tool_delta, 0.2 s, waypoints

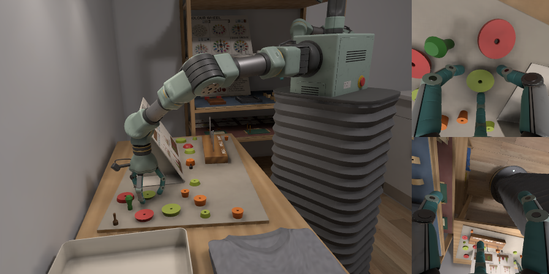R 466 169 1538, 0 100 0, -19 0 -98, 142, tips 0 -82 147, 71 41 147, -71 41 147. L -215 477 879, 0 100 0, -80 0 61, 68, tips 0 42 147, 36 -21 148, -38 -21 148. Base. Camera 1306, -1 30 95, 100 3 0

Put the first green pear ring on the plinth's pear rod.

R502499500500500500500 L499499498500500500499t500500500i500500499m502500499 B500500500
